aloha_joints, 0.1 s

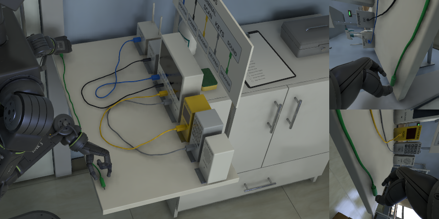R joints -30 -4 -33 121 -73 -81 17, 281 -159 881, -7 -71 -70, 100 -9 0, 16, tips 13 19 105, 13 60 106, 5 36 62, -8 34 55, -18 33 50. L joints -29 17 18 119 -10 -47 -19, 355 454 880, 10 70 -71, -99 14 0, 17, tips 13 -19 104, 13 -60 105, 5 -37 62, -8 -34 55, -18 -33 50. Torso joints 826. Base. Camera -112 -1128 2263, 36 60 -72, 89 -44 9
[-0.503, 0.289, 0.315, 2.086, -0.167, -0.824, -0.327, 0.21, 0.013, -0.019, 0.104, 0.013, -0.060, 0.105, 0.005, -0.037, 0.062, -0.008, -0.034, 0.055, -0.018, -0.033, 0.050, -0.532, -0.073, -0.583, 2.109, -1.279, -1.412, 0.294, 0.20, 0.013, 0.019, 0.105, 0.013, 0.060, 0.106, 0.005, 0.036, 0.062, -0.008, 0.034, 0.055, -0.018, 0.033, 0.050, 0.826, 0.000, 0.000, 0.000]

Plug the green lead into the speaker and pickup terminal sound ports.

[-0.488, 0.259, 0.304, 2.024, -0.209, -0.770, -0.313, 0.20, 0.013, -0.019, 0.104, 0.013, -0.061, 0.105, 0.006, -0.037, 0.062, -0.008, -0.034, 0.054, -0.017, -0.033, 0.050, -0.515, -0.056, -0.572, 2.042, -1.264, -1.407, 0.363, 0.20, 0.013, 0.019, 0.105, 0.013, 0.060, 0.106, 0.005, 0.036, 0.062, -0.008, 0.034, 0.056, -0.017, 0.033, 0.050, 0.827, 0.000, 0.000, 0.000]
